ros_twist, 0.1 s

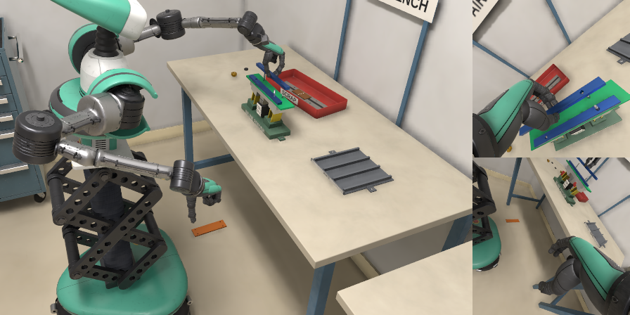R 187 -445 911, 0 -1 -100, 76 65 0, 66, tips 15 6 124, 24 87 126, 6 87 126, -10 40 66, -21 39 60. L 637 -1 1059, 1 0 -100, -100 0 -1, 13, tips 15 -30 124, 24 -58 125, 7 -58 125, -10 -43 56, -22 -42 51. Base. Camera -110 -1314 1750, 34 74 -58, 91 -40 2

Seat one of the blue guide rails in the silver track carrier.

right_twist: {linear: {x: 0.000, y: 0.000, z: 0.000}, angular: {x: 0.00, y: 0.00, z: 0.00}}
right_gripper: {position: 0.066}
right_thumb: {thumb_x: 0.000, thumb_y: 0.000, thumb_z: 0.000}
right_index: {index_x: 0.000, index_y: 0.000, index_z: 0.000}
right_middle: {middle_x: 0.000, middle_y: 0.000, middle_z: 0.000}
right_ring: {ring_x: 0.000, ring_y: 0.000, ring_z: 0.000}
right_little: {little_x: 0.000, little_y: 0.000, little_z: 0.000}
left_twist: {linear: {x: -0.078, y: 0.095, z: 0.016}, angular: {x: 0.04, y: 0.02, z: 0.00}}
left_gripper: {position: 0.000}
left_thumb: {thumb_x: 0.000, thumb_y: 0.000, thumb_z: 0.000}
left_index: {index_x: 0.000, index_y: 0.000, index_z: 0.000}
left_middle: {middle_x: 0.000, middle_y: 0.000, middle_z: 0.000}
left_ring: {ring_x: 0.000, ring_y: 0.000, ring_z: 0.000}
left_little: {little_x: 0.000, little_y: 0.000, little_z: 0.000}
cmd_vel: {linear: {x: 0.000, y: 0.000}, angular: {z: 0.00}}
